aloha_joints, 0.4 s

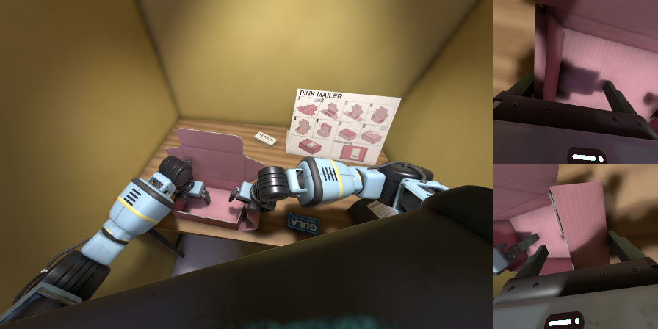R joints 71 38 -80 122 45 -77 109, 399 -85 77, 28 23 -93, -41 -85 -33, 110. L joints 58 16 -51 85 37 -96 21, 502 108 17, 9 -1 -100, -43 -90 -3, 109. Torso joints 471. Base. Camera 143 -18 607, 63 -16 -76, -24 -97 0
[1.005, 0.281, -0.889, 1.488, 0.641, -1.678, 0.371, 0.99, 1.248, 0.659, -1.404, 2.128, 0.783, -1.351, 1.905, 1.00, 0.471, 0.000, 0.000, 0.000]

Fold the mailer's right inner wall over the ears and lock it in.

[0.996, 0.274, -0.918, 1.472, 0.606, -1.665, 0.381, 1.00, 1.224, 0.634, -1.374, 2.128, 0.672, -1.209, 1.962, 0.72, 0.471, 0.000, 0.000, 0.000]
